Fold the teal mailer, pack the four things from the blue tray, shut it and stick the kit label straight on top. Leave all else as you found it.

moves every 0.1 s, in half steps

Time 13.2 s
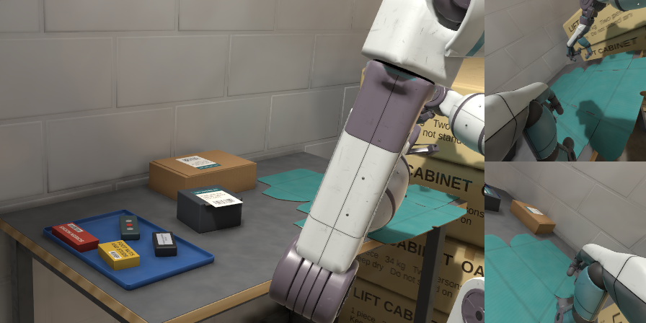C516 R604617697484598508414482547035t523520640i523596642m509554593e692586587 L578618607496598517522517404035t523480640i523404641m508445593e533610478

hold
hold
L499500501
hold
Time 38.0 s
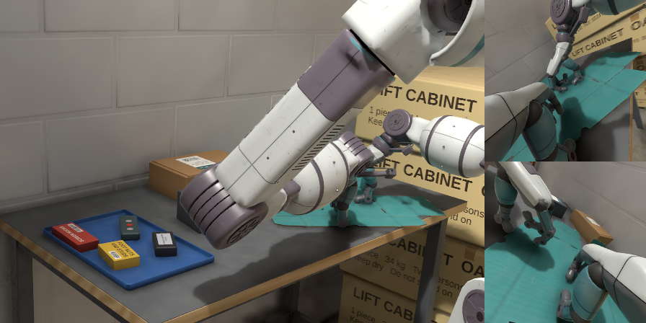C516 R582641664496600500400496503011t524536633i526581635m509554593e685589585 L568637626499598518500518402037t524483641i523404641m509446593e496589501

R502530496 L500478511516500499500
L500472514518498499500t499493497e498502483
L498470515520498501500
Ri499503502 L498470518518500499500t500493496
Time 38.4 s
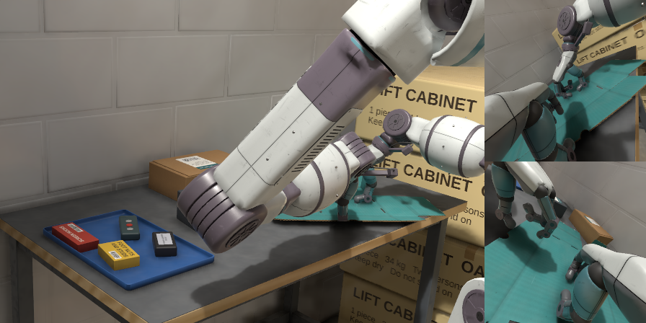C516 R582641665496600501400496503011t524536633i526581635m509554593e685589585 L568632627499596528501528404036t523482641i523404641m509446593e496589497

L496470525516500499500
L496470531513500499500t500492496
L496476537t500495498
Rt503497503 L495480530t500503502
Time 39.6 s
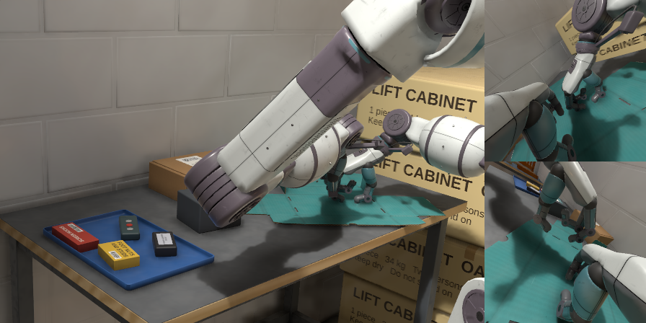C516 R582641665496600500400496502012t524535633i526581635m509554593e685589585 L563625645499598519505519402028t524476637i524408640m509446592e498586516

L473520533499470501500m500500501
L472520529500468500500t500497499i501503499
Ri499504503 L477524522500470500500t500496500i501505500
L480524516501474501500t500498500i501505500
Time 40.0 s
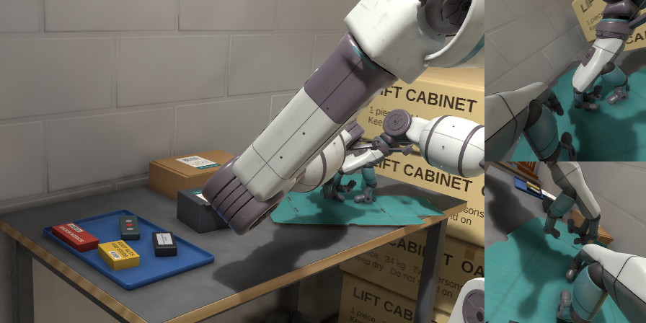C516 R582641665496600500400496502012t524535633i526581635m509554593e685589585 L557629652496599516528517405023t524472634i525411635m509446593e505590519

L488516511500484503500t500496500i500504500
hold
Rt504498502
Ri499505503 L499504501t500499499i501503499m500500499
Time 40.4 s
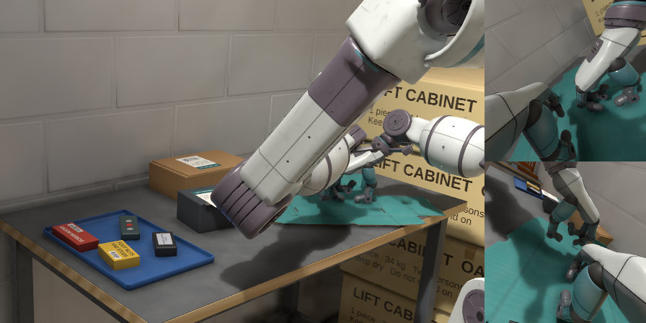C516 R582641665496600500400496502012t524535633i526581635m509554593e685589585 L555631653494598516534517408017t524469633i525416635m509446593e508592520

Lt500502500i500501500m500499500
Lt500501500m500499500
L498504504t500497499i500503499m500500499
L498506504t500498500i500499500m500501500
hold
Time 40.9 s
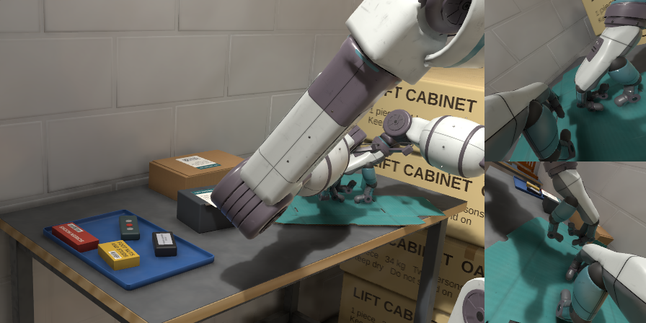C516 R582641665496600500400496502012t524535632i526581635m509554593e685589585 L555632653494598516534517408015t524467633i526417635m509446592e508592520

Lm500500501
hold
Ri498505504
L506500483500506500500t500504500i500497500e482494487
L525494444500522500500t500507501i499493500e459488459
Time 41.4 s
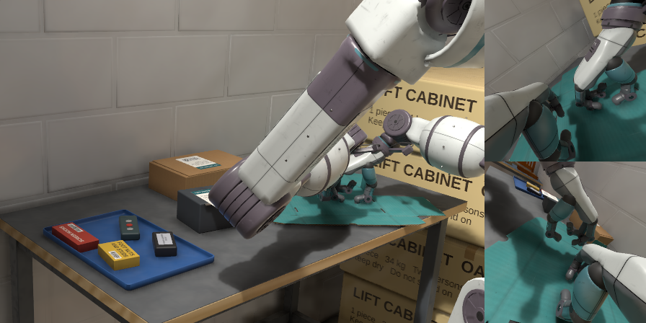C516 R582641665496600500400496502012t525535632i526581635m509554593e685589585 L556631650494598517531518407019t524469633i526414635m509446593e507592519

Rt503498502 L537490411500534500500t499510503i498490503e443484436
L545490395499540499500t497508505i498491506e439480429
L543506400499538499500t497505504e447480432
L535532415499532499500t497503503e461486438
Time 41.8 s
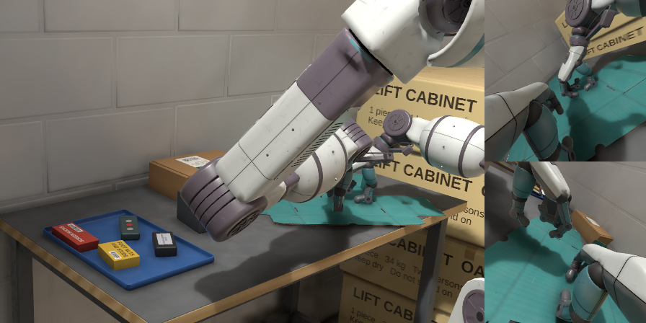C516 R582641665496600500400496502012t525535632i526581635m509554593e685589585 L565630630498598518506518402033t522479638i523404641m509446593e496588506

L526550437499522499500t499502502e478494450
Rt502498502 L512548469
L503534494t501500501
Ri498506505 L500524503t502500500
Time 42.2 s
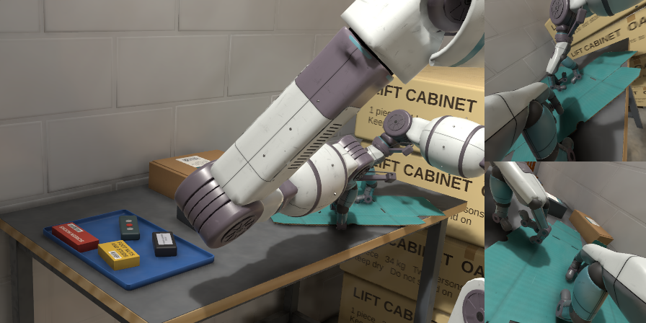C516 R582641665496600500400496502012t525535632i526581635m509554593e685589585 L568638624500598518499518402034t521480639i523404641m509446593e494588499

L500516503
L499514501
Lt503501501
hold
Lt504503502
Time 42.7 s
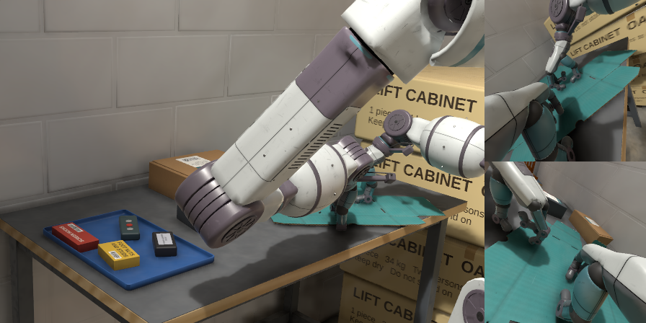C516 R582641665495600500400495502012t525535633i526581635m509554593e685589585 L568639624500599517499517401033t521478638i523404641m509446593e494588499

Rt501498501 L500510508
L497508517
L496506523t504503503
Rt501499502 L496508525
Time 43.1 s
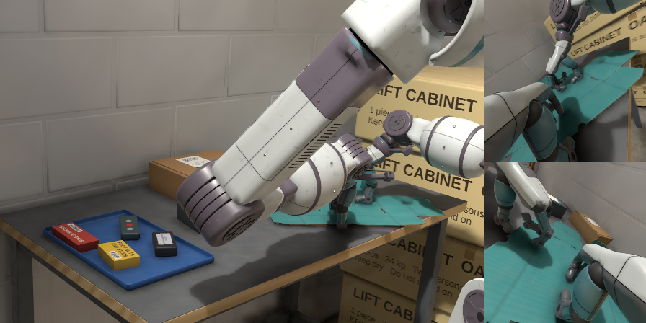C516 R582641665495600500400495503012t525535632i526581635m509554593e685589585 L568638626500599517499517401035t524481639i523404641m509446593e495588501

R503530494500500497500 L496510523
Ri498507504 Lt501500501
Lt501498501
Rt501498501 Lt500497500
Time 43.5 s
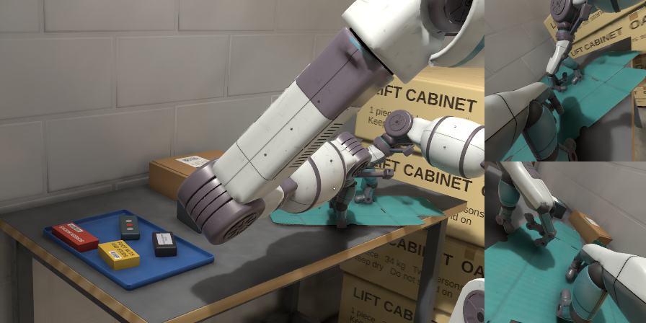C516 R582641664495600501400495503011t524536633i526582635m509554593e686589585 L568638627500599516499516401038t525483641i523404641m509446593e495588502

hold
L497512511t500496500
Rt500497501 L497508508t499497500
L497504508
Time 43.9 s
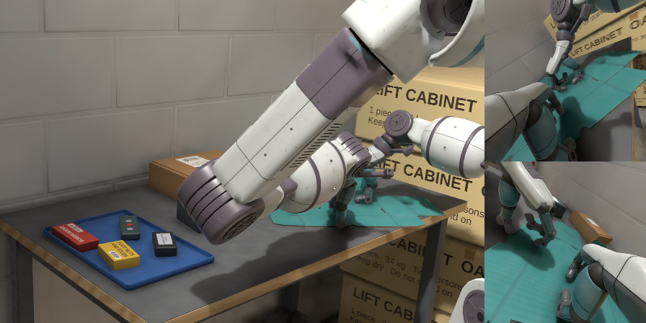C516 R582641664495600500400495503012t524536632i526582635m509554593e686589585 L568638627500599516499516401036t524482641i523404641m509446593e495588502

Ri498505505 L498500510
L497492511t499496499
L497486514t498495499
L497482514t498494498
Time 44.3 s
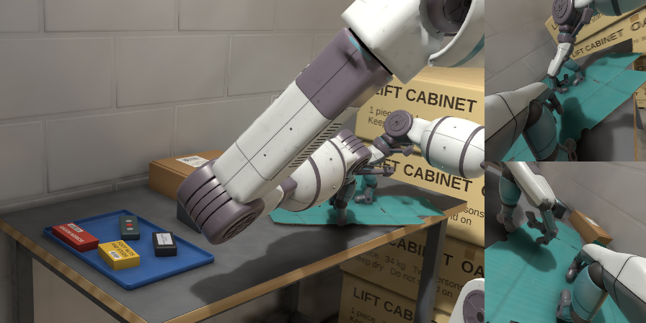C516 R582641664495600500400495503012t524535632i526581635m509554593e686589585 L567636628500599517499517401038t525483642i523404641m509446593e495588502

L497480517t497493498
L497484517t497492497
L497492514
Rt500499501 Lt497491496
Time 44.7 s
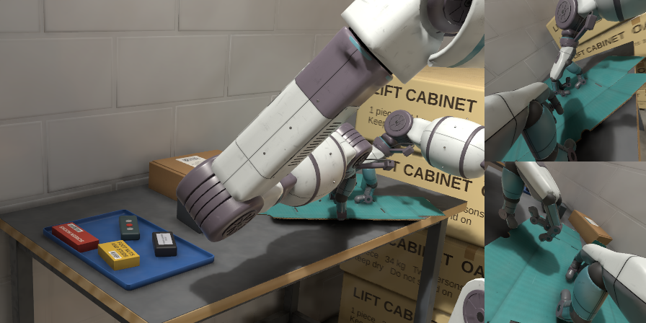C516 R582641665495600501400495503012t524535632i526581635m509554593e686589585 L567633628500599517499517401038t524483642i523404641m509446593e494587504

Lt497490496
hold
Rt500499500 L495498515504500499500t497490495e494494503
L495490518510502499500
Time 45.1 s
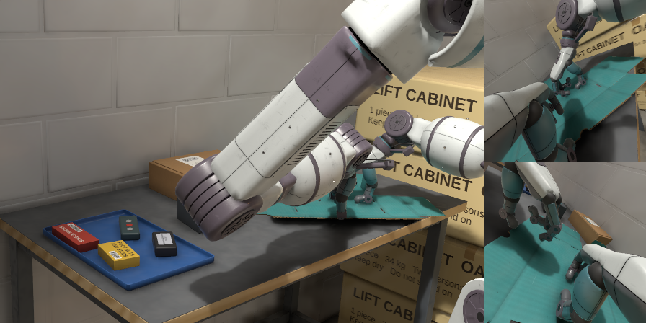C516 R582641665495600501400495503012t524535632i526582635m509554593e686589585 L567632629500598518499518402036t523481641i523404641m509446593e494587504

Ri499506504 L494480522514500500500t497490495
L494480522516500499500
R502530493 L492478527517500501500t498491496
L492478529517500501500
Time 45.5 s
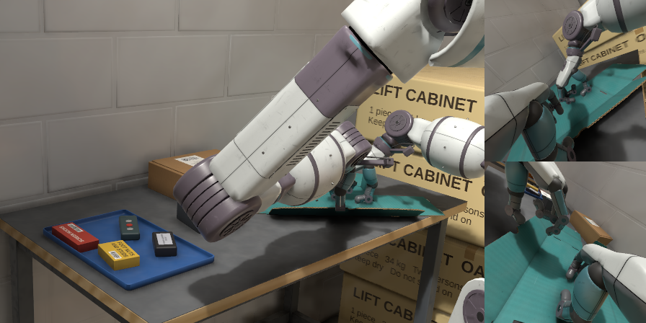C516 R582641665494600501400494503013t524535632i526582635m509554593e686589584 L567627631500596528499528404033t523479638i523404641m509446593e493586502

L493480534516500499500
Ri499504504 L492484538511500500500t498494498
L492490541t499496500
Rt500501500 L491494544500500500500
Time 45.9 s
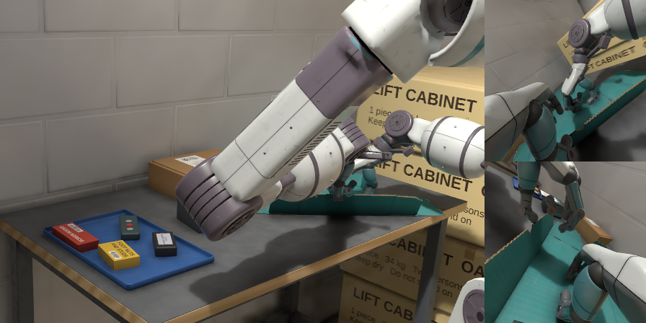C516 R582641665494600500400494503013t524535632i526582635m509554593e686589584 L566622637500594533499533406030t522476636i523404641m509446593e494587503

L490498536494500500500
Rt499501500 L492502524t500498501
Ri499503505 Lt499500502
Lt499501502
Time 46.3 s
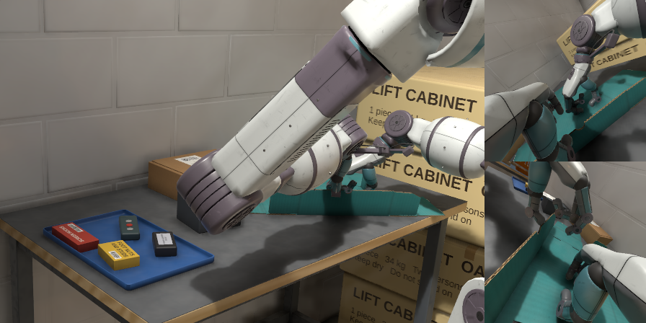C516 R582641665494600500400494503012t524536632i526582635m509554593e686589584 L565621640500595530499530405030t522476637i523404641m509446593e494586508

Lt498502502
Lt499502502
L498504507t499502502
L495502518497500500500
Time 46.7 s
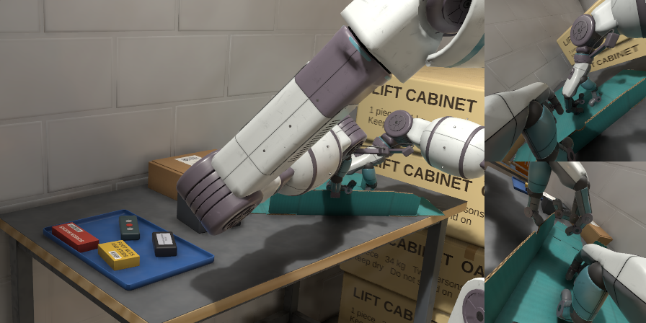C516 R582641665494600500400494503012t523536632i526581635m509554593e686589584 L565621641500595530499530405035t521480640i523404641m509446593e494586508

Rt501500500 L492500535490500501500t501499499i500501498
L484512542483496499500t502497499i500501500e501484554
L482530539479492501500t502492498i501505500m500500498
L478536535483484499500t501487497i501511498m500501496
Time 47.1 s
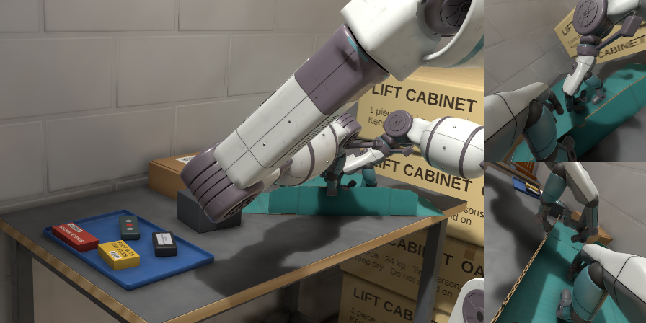C516 R582641665494600500400494503011t524536632i526581635m509554593e686589584 L563625647499598519503519402031t524478639i524407641m509446592e495584516

Ri499505505 L473528536492476500500t501483496i502516496
L469524534499470501500t501482495i502515495m500500496
L471522533501468501500t500487497i501509498m500500496
L475524526500470500500t499495498i500501498m500500496
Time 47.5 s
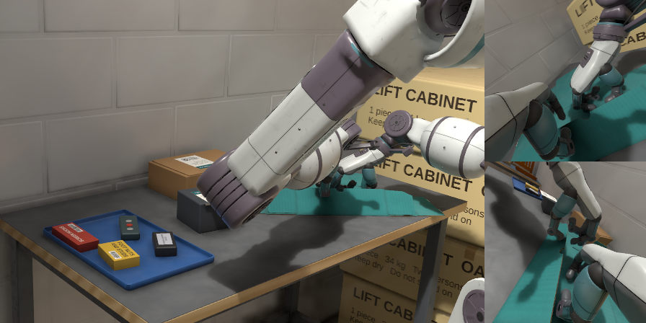C516 R582641665494600500400494503011t524536632i526581635m509554593e686589584 L557629653496598517522517404007t525463635i526423636m509446587e502588520

L477528522500472500500t500495495i501502496m500500496
Rt500500501 L484522515501480501500t498505498i499493499m500499507
L487520512t498504499
Rt500500501i499504505 L490514510500498503500t498504501
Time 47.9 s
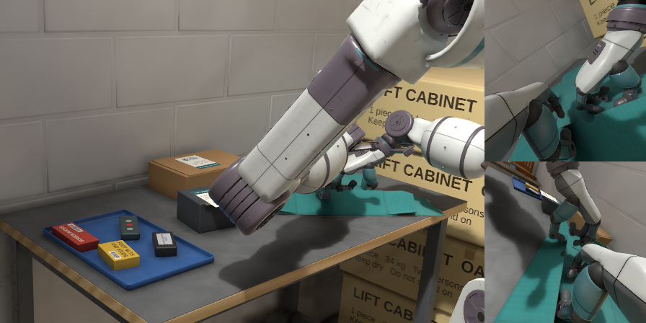C516 R582641664494600500400494503012t524536632i526582635m509554593e686589584 L556630654495598517532518407016t526468631i526417635m509446592e507591521

Lt498503502m500500502
Rt500500501 L491512505t497504502i500497500
Rt500500501 L489502500497504500500t496508503i499494500e482488501
Ri499504504 L485490490493512498500t497505503i500497500
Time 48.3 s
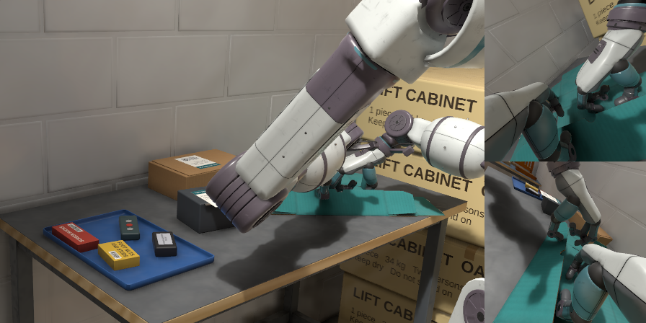C516 R582641664494600500400494503012t524536633i526582636m509554593e686589584 L555630654495599516531517407021t524471632i525414635m509446593e506590521

L485480475490516498500t498507502i500496500
Rt499499501 L488478464486518497500t499508503i499495502
Rt499500502 L496486463483518497500t498511507i498492506
Ri499504504 L498500472480516496500t497508506
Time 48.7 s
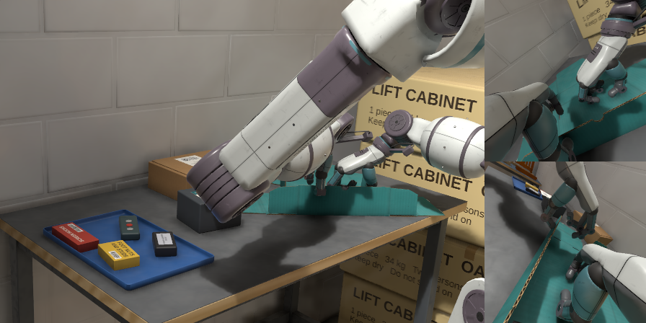C516 R582641664495600500400495503012t524535633i526582636m509554593e686589585 L553626646498600507519507402037t521484638i524405639m509446593e497585519

L499510476480514496500t497504505
R503528494t499498502i499505504 L501514480480512496500t499501503
R510498493t499493502i498509504 L501528483486508497500t499499502
R520460492500500500500t499489501i498514503 L499546490t502495499
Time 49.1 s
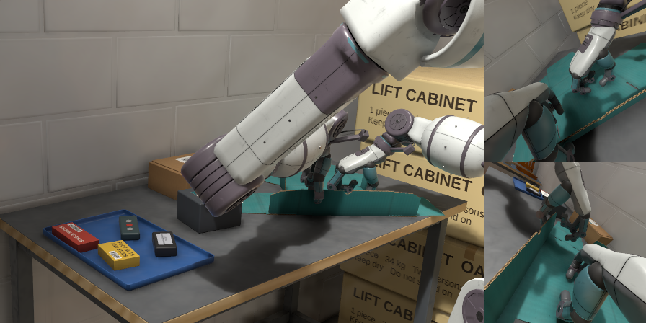C516 R583640664496600500400496503018t524532635i525587638m509554593e687589584 L553631641500600496512496401040t519486642i523404641m509446593e495582520

R533428488500500508500t500486502i498517502 L500556494497500500500t503495498
R547408486502502517500t497489505i498510503 L501550499t503496498
R562422472501502521500t498495504i499502503 L503544497t502498498e509504495
R569434466499502525500i500497502 L502536496
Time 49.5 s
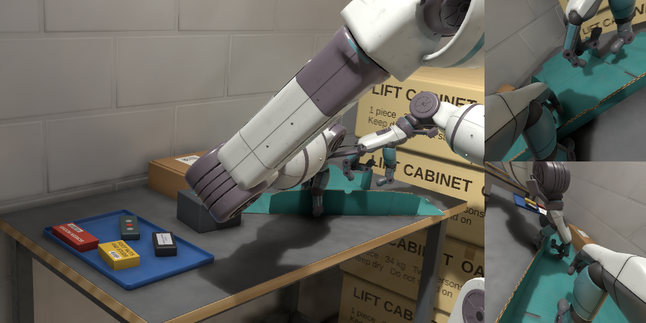C516 R593622660484599502401484504036t522520639i523599642m509554593e699589580 L553638641500600496512496401035t523481640i523404640m509446593e497584518

R571440459499502528500t500500502 L500524497t501499499i500500501
R571452447499502531500 Lt501499500
R567464434499500534500t501499501
R562474426499500534500 Li499497502
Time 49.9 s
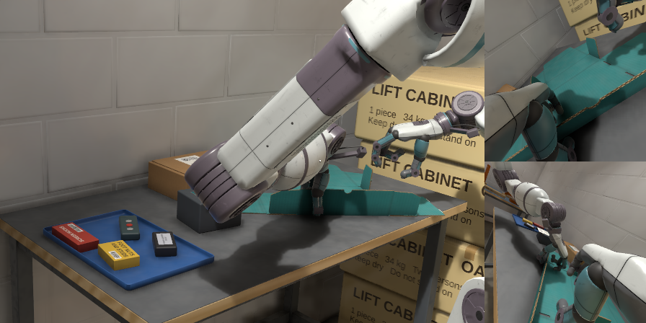C516 R606611648462593503408462505035t522520640i523596642m509554593e716592565 L553639642500600497512497401034t523480639i523405640m509446593e497584518

R549500418499500531500 Li499497503
R540528419499500525500e536530387
R520562443498500518500
R505586476500500511500 Li499496503
